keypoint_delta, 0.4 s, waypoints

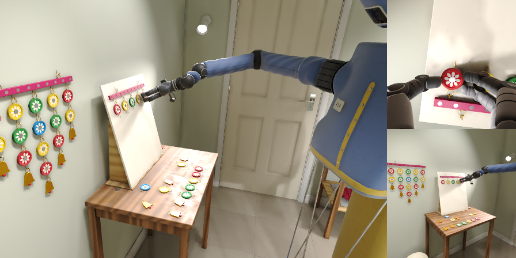R -256 336 1408, -90 38 22, -20 9 -98, 39, tips 0 -31 159, 15 31 160, -15 30 160. Base. Camera 720, 2 35 94, 100 -6 0

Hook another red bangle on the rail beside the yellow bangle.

R501501499496502486502499515t500501499i500499500m500500500 B500500500
